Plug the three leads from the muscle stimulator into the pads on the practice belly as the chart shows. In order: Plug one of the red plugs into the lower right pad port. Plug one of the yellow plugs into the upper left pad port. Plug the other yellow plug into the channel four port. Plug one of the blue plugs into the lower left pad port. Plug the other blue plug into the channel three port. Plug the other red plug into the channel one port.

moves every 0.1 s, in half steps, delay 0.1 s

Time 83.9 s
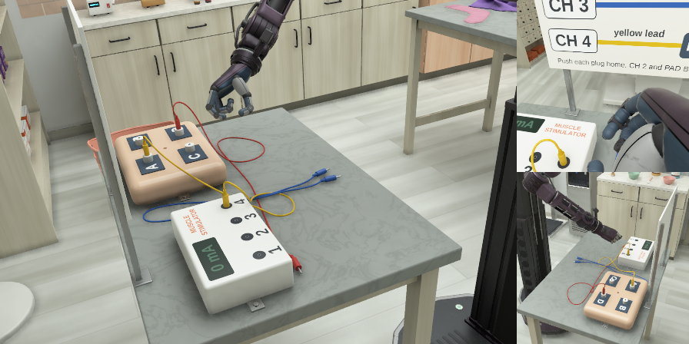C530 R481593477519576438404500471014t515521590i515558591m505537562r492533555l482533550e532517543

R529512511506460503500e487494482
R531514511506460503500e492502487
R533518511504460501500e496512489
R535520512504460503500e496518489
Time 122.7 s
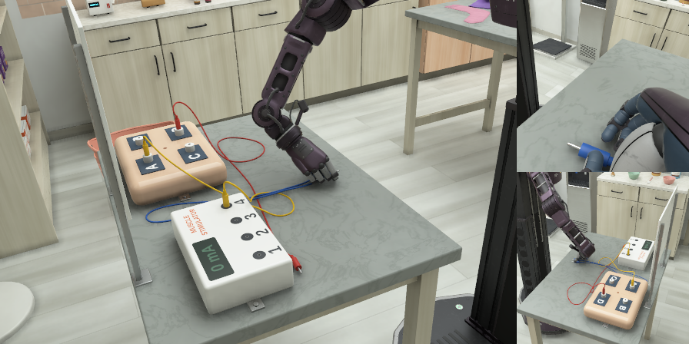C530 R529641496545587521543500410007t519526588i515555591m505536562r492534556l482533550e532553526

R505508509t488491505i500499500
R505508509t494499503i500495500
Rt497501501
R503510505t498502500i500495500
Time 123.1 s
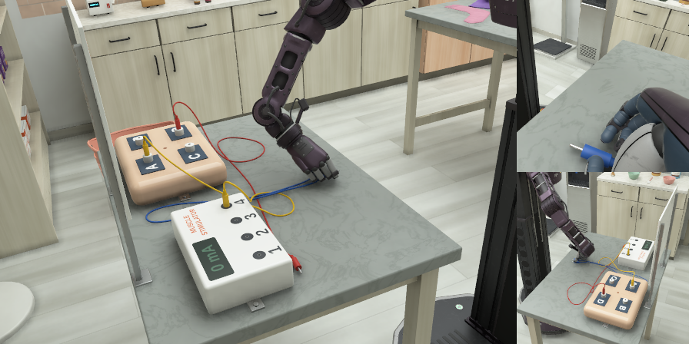C530 R529641497545587521543499410005t517526589i515551592m505536562r492534556l482533550e532553527

Rt498501501i501495500
Rt498501502i501495500
Rt498502502i501495500
Rt497497502i500499500
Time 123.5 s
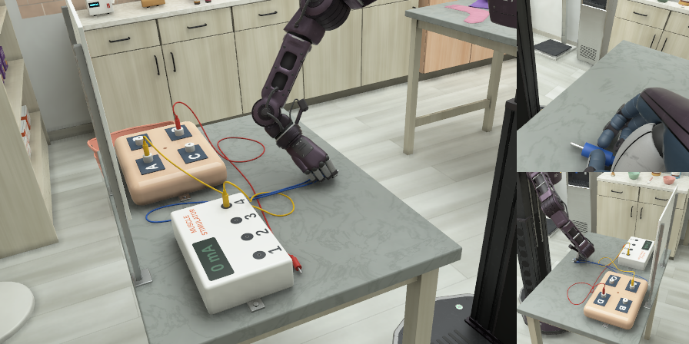C530 R529641497546587521543499410001t517528589i516547592m505536562r492534556l482533550e533553527

Rt498501500i501495497m500501499r500500499l501500499
R504506501m500500498r500500498l501500498
R504500501t498503500i501494497m500500498
R504490503m500500498r500500498l500500498
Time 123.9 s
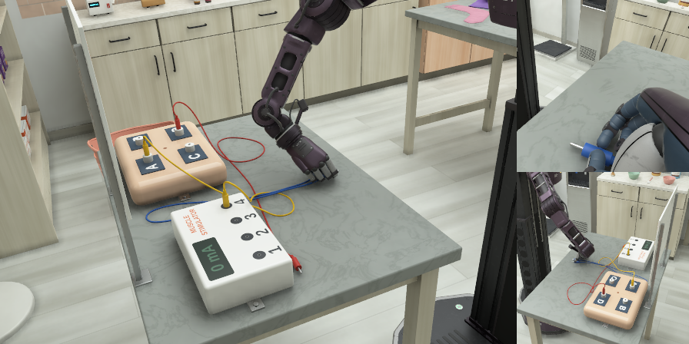C530 R529641497546587521543498410001t517528589i516547592m505536561r492534554l482533549e533553527

R501478504m500500498r500500498
R499464508t499504499
R496452512t500503499i500497499m500500499l500500499
R495452515t500504499i500497499m500500499r500501499
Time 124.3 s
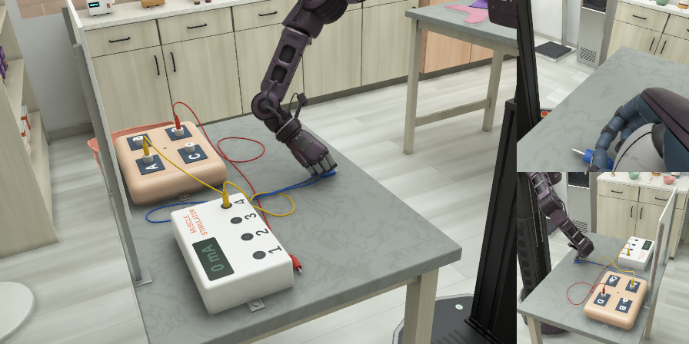C530 R529635499546587520543498410000t515531589i517542590m505536559r492534552l482533547e532548531

R496460513t499503502i499501502m500500504r500500503l500499503
R496476510
R498488502t500504501
Rt501502499i501498499
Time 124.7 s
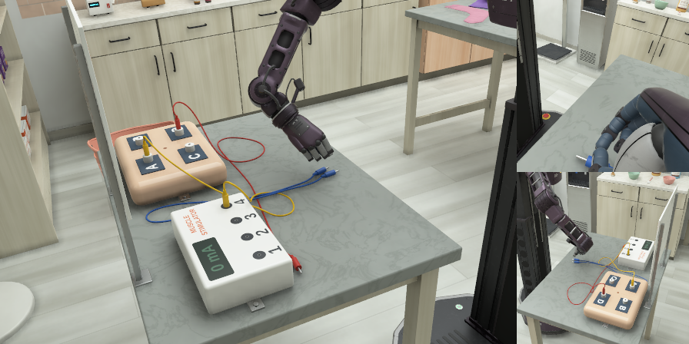C530 R528629501546587520543498410000t514533591i516543592m505536562r492534555l482532550e532544535

Rt502507496i502492495m500500498r500500499l500501499
Rt501506496i501493495r500500498l501500498
R502502502500500502500t500501499i500499498
R503504505499502506500t499491501i498512500m500500501r500500501l501500500
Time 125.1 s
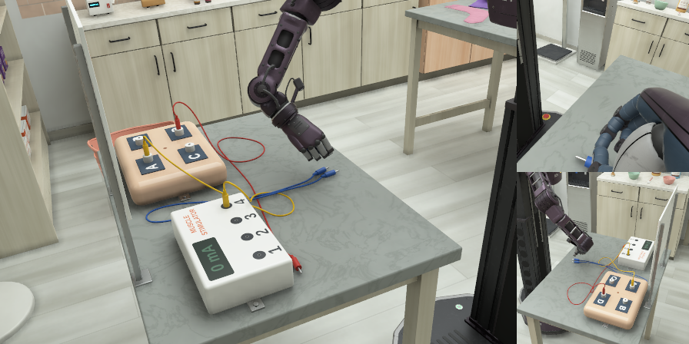C530 R528629501546587520543498410000t515534590i518542591m505536560r492534554l482533549e532544535

R503508509497504508500t499484500i497520501l500500501
R502510511496504510500t499482501i497519501
R502514512496504512500i498512500l500500501
R504514511496504512500t500494500
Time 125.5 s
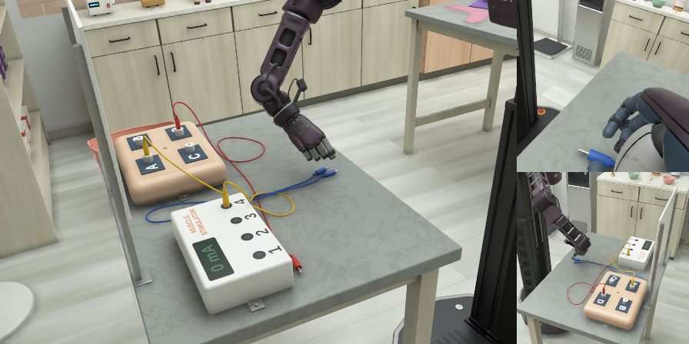C530 R528632503541590517541499409020t513517591i514563592m505536562r492534555l482533550e534543538

R504514511496504512500
R502512511496504512500
R502514511496504512500
R502514512496504512500
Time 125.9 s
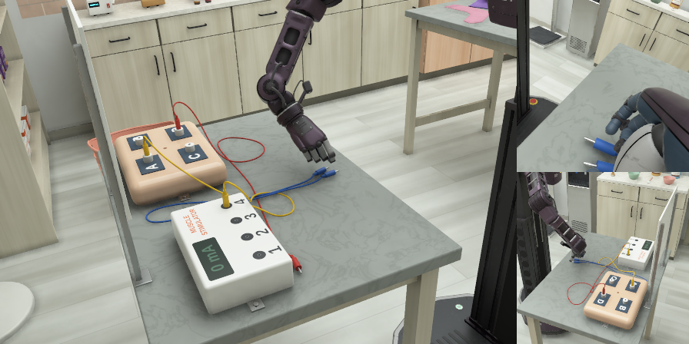C530 R528635505534593514539499408023t514515591i513564591m505536562r492534555l482533550e536543541

R502512512496504512500
R504512511496504512500
R505514509496502510500
R503518509499502508500
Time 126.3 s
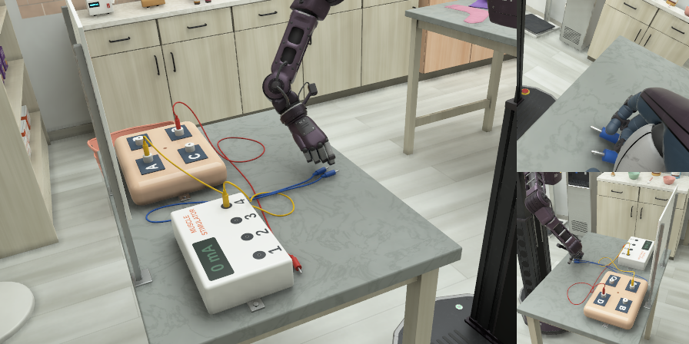C530 R528637507528595511537500407023t514515591i513564591m505536562r492534555l482533550e538544545

R501520504499502506500
R502522500
R500518498
R502514498
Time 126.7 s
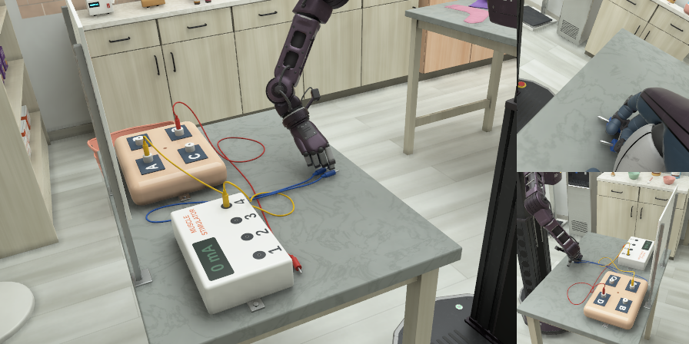C530 R528641508526596510536500407023t514515591i514564591m505536562r492534555l482533550e538546544

R503510496
R505510493
R506510487
R509508481
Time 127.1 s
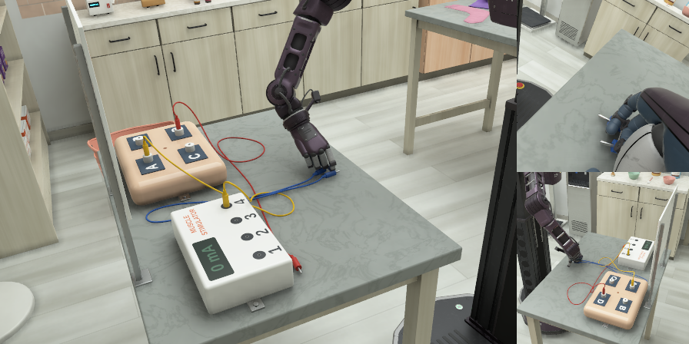C530 R529641506526596508536499407023t514515591i514564590m505536562r492534555l482533550e538547543

R509508479i499501502
R511510480
R512510478i498504504
R512510478i498506504
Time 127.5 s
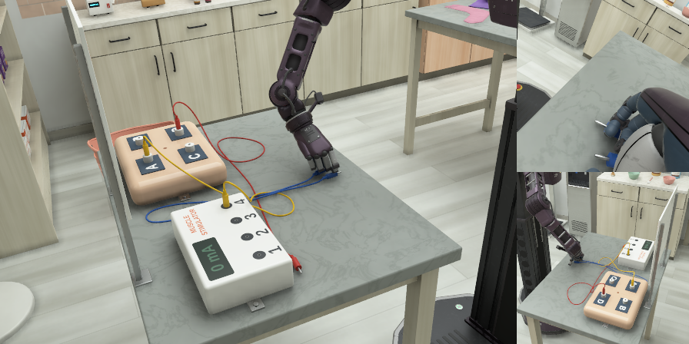C530 R530641503526596508536498407020t514515591i515559589m505536562r492534555l482533550e538546543

R509512481i498508505
R507512485t500505500i499501505
R504506490i499500504
R503498496t500505500
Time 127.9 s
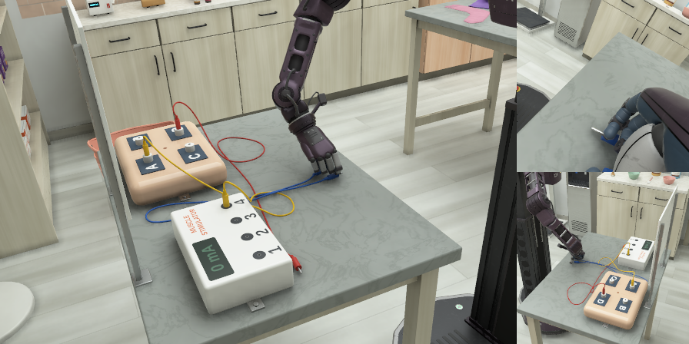C530 R531641500526596509536499407015t514518591i515554588m505536562r492534555l482533550e537546542

R500488502502502498500t500501499i499503503
R498478500503506494500t500505498i500498500m500500499r500500499l500500499
R493476495504516490500t501509497i501493497m500500497r500500497l500500498
R491482492503524484500t501501501i500502501m500500501r500500501l500500501
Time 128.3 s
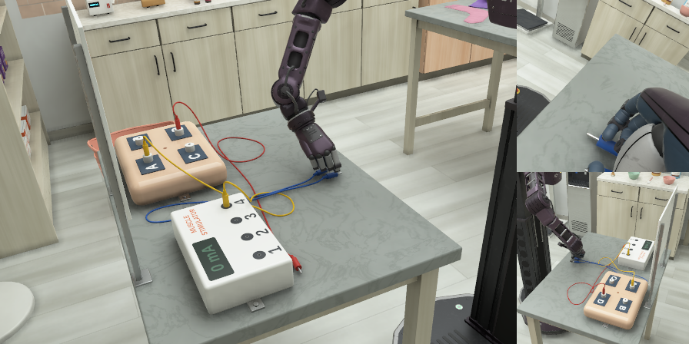C530 R531638500529595509532499405008t514524589i515553590m505536561r492534554l482533549e537544544

R489488490503530482500t500498501l500500501
R487490490501530480500i499505502m500500502r500500502
R488490488501532480500m500501501
R487492490501532482500
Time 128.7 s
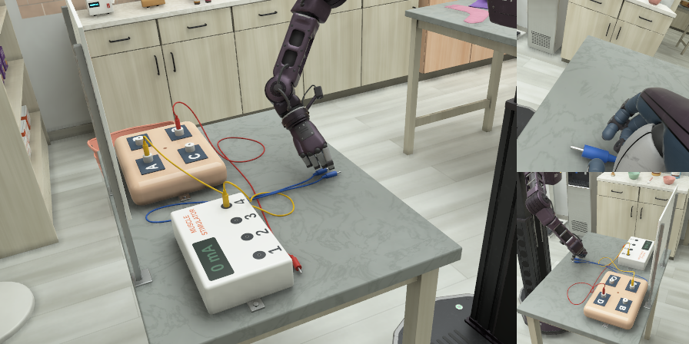C530 R528635498542591502512497401012t514522590i514557592m505536562r492534556l482533550e537545543

R491492490503526484500
R493494493502520488500
hold
R501498496500504498500
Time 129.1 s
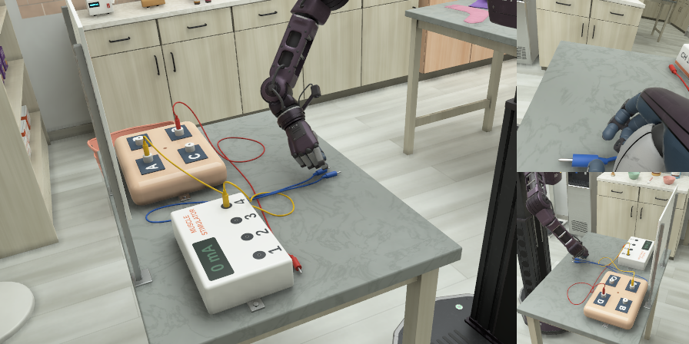C530 R527634497550587497497498400013t514522590i514557592m505537563r492534556l482533550e537546543

hold
R502500498
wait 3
R502500502499494504500
R503502505499486506500t500503500i500497499m500500499r500500499
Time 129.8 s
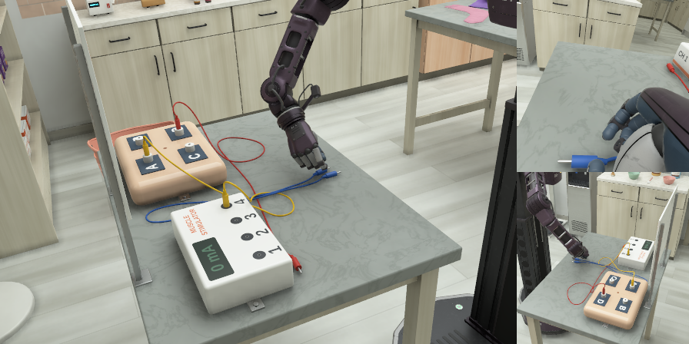C530 R527634497550587497497498400013t514522590i514557592m505537563r492534556l482533550e537546543

R505504509496476510500t500501500i500499500m500499500r499500500
R506506511496470513500t501504499i501496499m500500499r500500499l500500499
R506506515495466515500t501500500i500500501m500500501r500500501l501500500
R508506515497466516500t500499500
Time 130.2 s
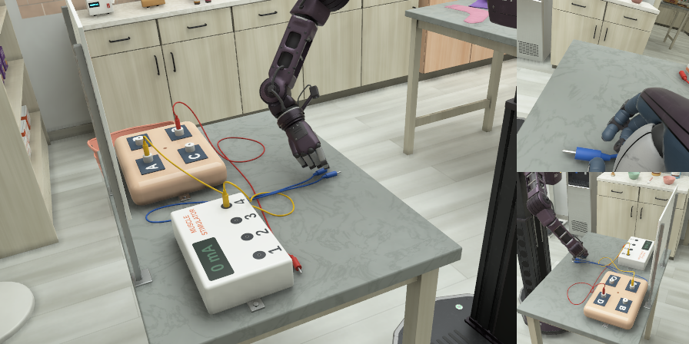C530 R527635499543590502514496401009t514524590i515554591m505536562r492534555l482533550e537546542

R508506515497464516500
R506508513495466515500i500501500
R506508513495466515500
R506508515495466515500m500500499r500500499
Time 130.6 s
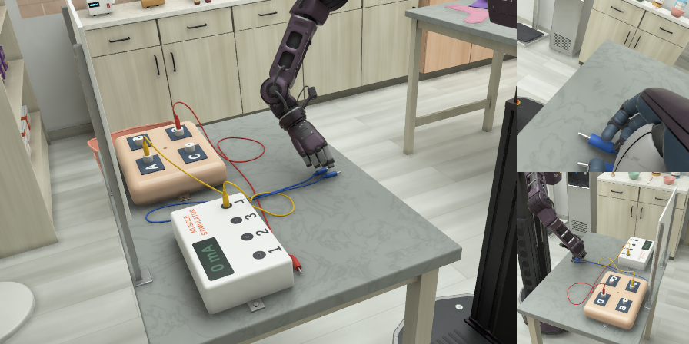C530 R528637502533594509536496407011t514523590i515556592m505537563r492534556l483533550e537546541

R506510513498472512500
R505514509499482508500
R504520503499490504500
R502524500
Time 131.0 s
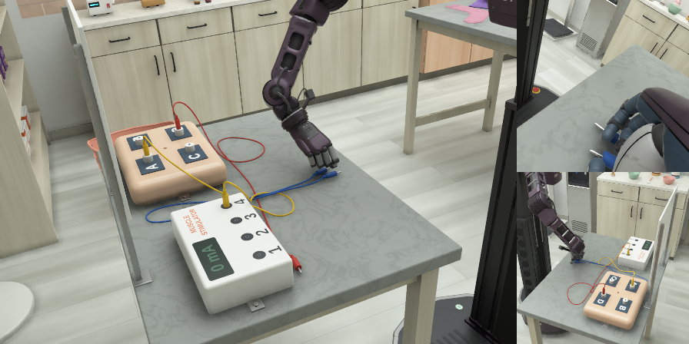C530 R529640505524596512552498414011t514523590i515556592m505537562r492534555l483533550e536547541

R502522498
R502518498
R502518498i499501501
hold
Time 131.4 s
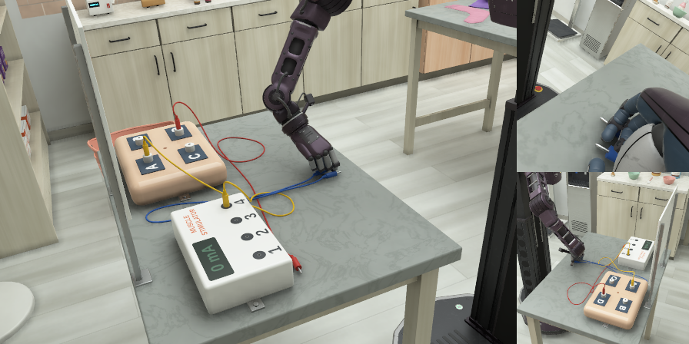C530 R529642505524597510553496415009t514523590i516552590m505537562r492534555l483533550e536549539

Ri498505503
Rt499500501i499501501m500500501
hold
Rt499500502i499502501
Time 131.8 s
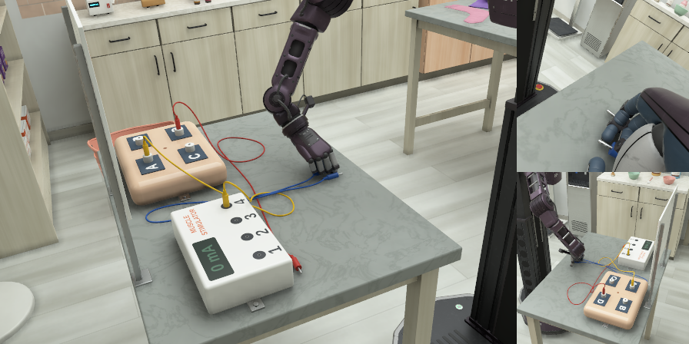C530 R529643505523597512553498415010t515523589i515555591m505536561r492534555l483533550e536549539

hold
Rm500500502
hold
Ri499502501
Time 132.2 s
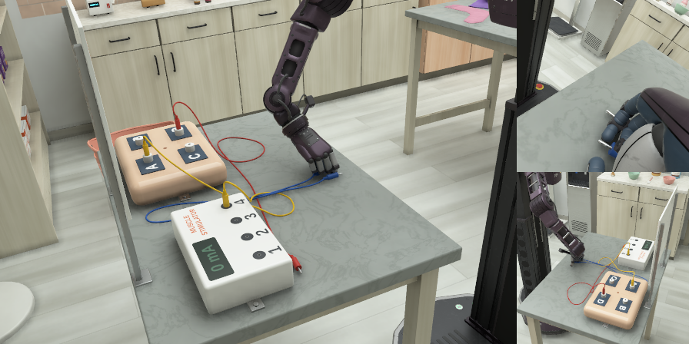C530 R528643505523597512553498415010t515523590i514555591m505536562r492534555l483533550e536549539

Rt498500502m499501501
hold
hold
R503504494i500502501
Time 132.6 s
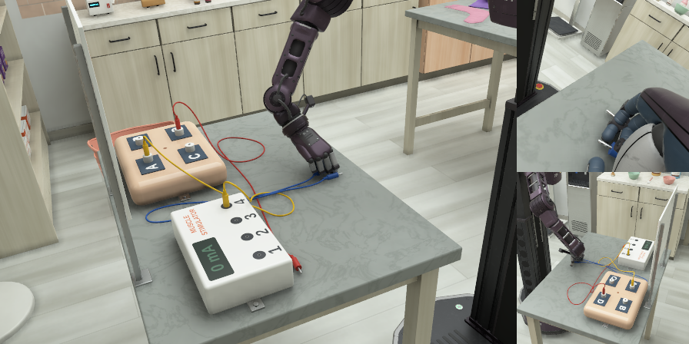C530 R528643505523597512553498415010t515523590i514556592m505537562r492534555l483533550e536549539

R504502490
R500502486500498498500
R497500483503498496500
R491500482505498495500
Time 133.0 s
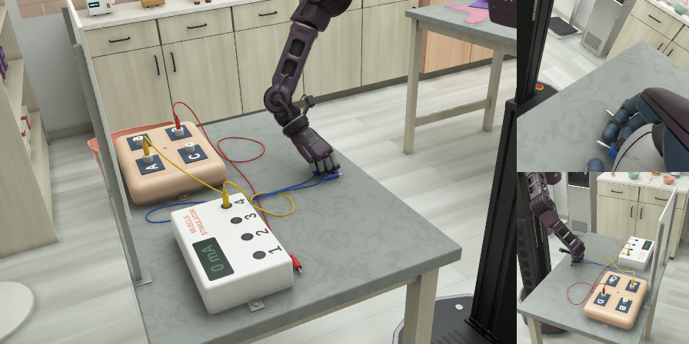C530 R529643504524596512553498415012t515523591i515557592m505537563r492534555l483533550e536549538

R485500483506500491500t497500501i499500499m501500499
R482502485509500483500i500499499
R482504487514500478500
R486504488515500480500i500499500
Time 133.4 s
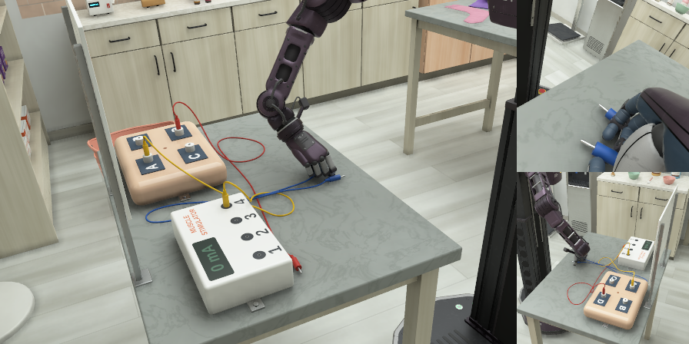C530 R526642501531594517553497416010t514524591i514557592m505537562r492534555l483533550e533553529

R489506490510500486500t498498501
R495506493505500493500t499503500i500495500
R499504496503500496500t499503500
R500504498i501495500
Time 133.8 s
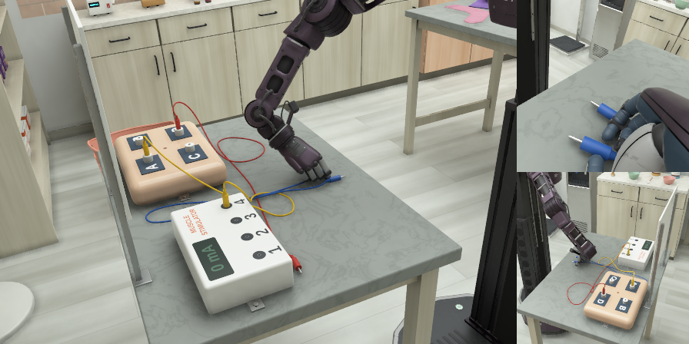C530 R524643500539589523553498415008t516525591i515554592m506537562r492534555l483533550e533556523

Rt498503500i500495500
Ri500495500
Rt498500500i501495500
Rt498500499i500499499
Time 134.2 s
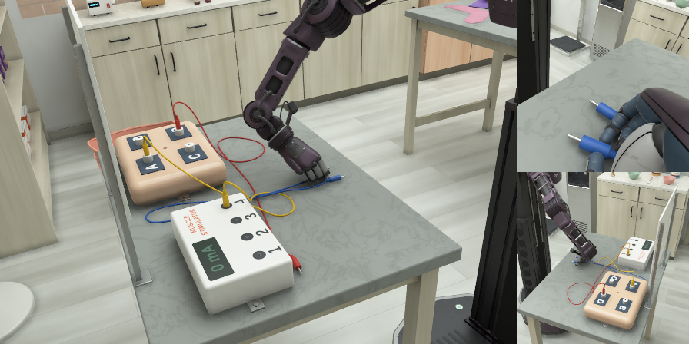C530 R524643500539589523553498415004t516527591i515549592m506537562r492534555l483533550e533556523

Rt499506496i501494496m500500498r500500498l500500499
Rt500514494i503488493m500500497l500500498
Rt500515493i503487492r500500497
R502498498m500500497l501500498
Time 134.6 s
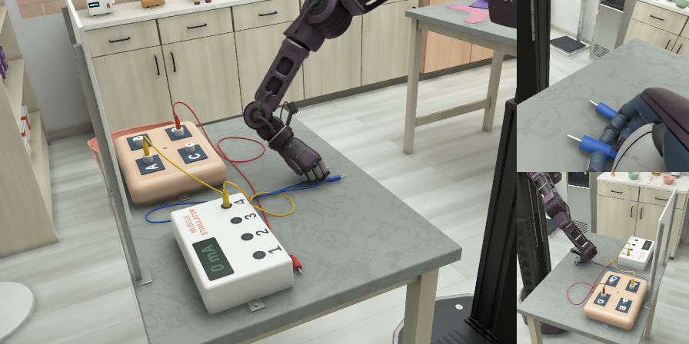C530 R524643500539589523553498415002t516528589i516547590m506537560r492534554l482533549e533556522

R502494498i503487493r500500498l501500498
R502486498m500500497r500500498
R500476500t500511495i502490495r500500498l500500498
R499466504t500507497i501494497m500500497r500500498l500500498
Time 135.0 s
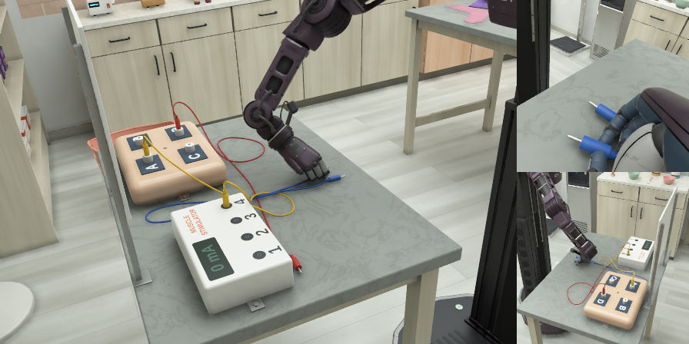C530 R524641500539589523553498415001t515528590i516547591m506537557r492534551l483533546e532554524

R496456512r500500498
R493450515t500507498m500500498r500500498l500501498e491458529
R492458513m500501498r500501498e492464521
R495470507
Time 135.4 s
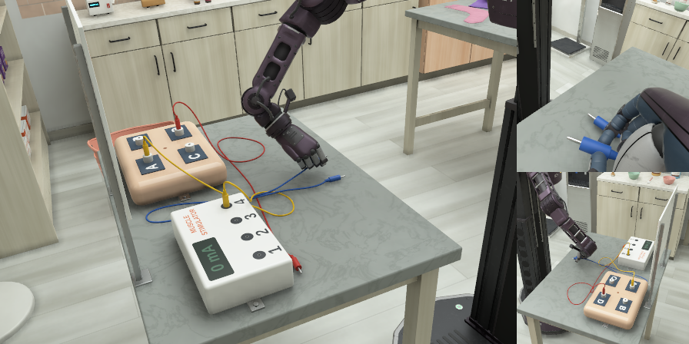C530 R523633502539589523553498415002t515528590i515547591m506537554r492533549l482533544e531547530

R499484504
hold
hold
Rt501507496r499501499l500501499
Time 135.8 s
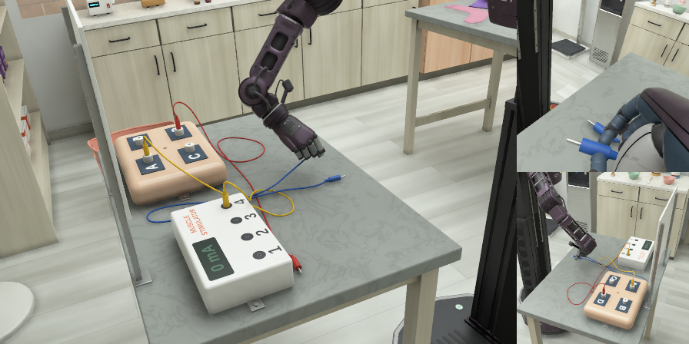C530 R522631503539589523553498415002t514528591i515547591m506538553r492534548l482534544e531545531

hold
R498496500500502502500
R492492501497506506500
R481482503496512513500
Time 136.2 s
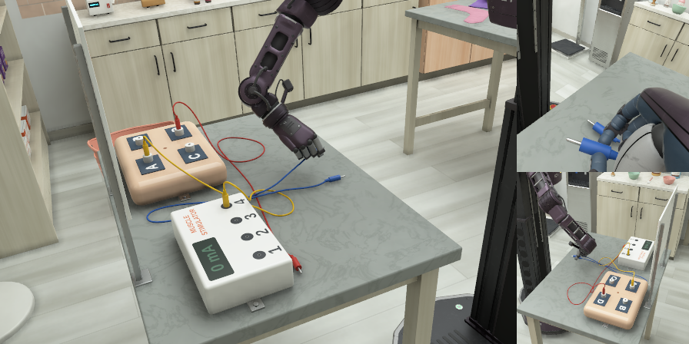C530 R521630503539590522552498415002t514528590i515547591m506538553r491535547l482535543e531545532

R475474506492516521500
R468468507492520527500
R464466508489524531500
R460464508489526531500
